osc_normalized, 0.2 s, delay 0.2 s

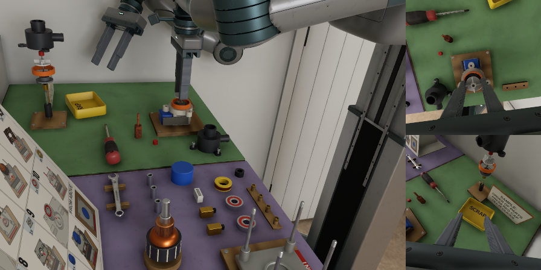R 673 -343 135, 47 40 -78, 64 -77 0, 54. L 475 -182 105, 0 0 -100, 0 -100 0, 37. Base. Camera 734 712 484, -31 -82 -48, -95 30 10

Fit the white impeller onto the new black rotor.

[0.002, -0.001, -0.002, 0.000, 0.000, 0.000, 0.16, 0.001, 0.002, -0.031, 0.000, 0.000, 0.000, 1.00, 0.000, 0.000, 0.000]
